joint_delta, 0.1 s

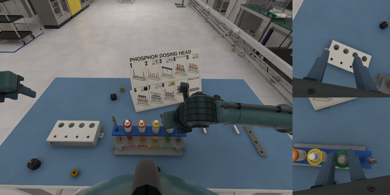R joints 66 41 -83 131 42 -87 -106, 407 -91 196, 49 13 -86, 24 -97 0, 23. L joints 108 90 -103 125 71 -73 -133, 432 400 304, 51 8 -86, 17 -99 1, 45. Torso joints 479. Base. Head 0 45. Camera 111 0 610, 71 0 -70, 0 -100 0

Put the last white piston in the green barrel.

R509499507505515490501501 B500500500
